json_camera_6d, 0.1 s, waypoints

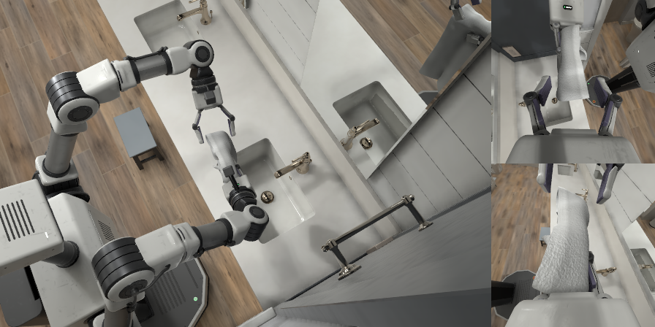R -46 3 1073, -27 -64 72, 90 -43 -4, 12. L -78 -74 1043, 20 92 33, -97 24 -8, 75. Camera 1518, -1 -36 -93
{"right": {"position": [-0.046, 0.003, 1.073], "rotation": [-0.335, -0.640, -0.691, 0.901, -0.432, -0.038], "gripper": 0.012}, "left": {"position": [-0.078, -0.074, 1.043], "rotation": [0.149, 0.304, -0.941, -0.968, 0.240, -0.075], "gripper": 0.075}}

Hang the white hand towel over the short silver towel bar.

{"right": {"position": [-0.016, 0.001, 1.041], "rotation": [-0.342, -0.687, -0.642, 0.930, -0.347, -0.124], "gripper": 0.006}, "left": {"position": [-0.088, -0.102, 1.054], "rotation": [0.150, 0.309, -0.939, -0.969, 0.234, -0.078], "gripper": 0.088}}
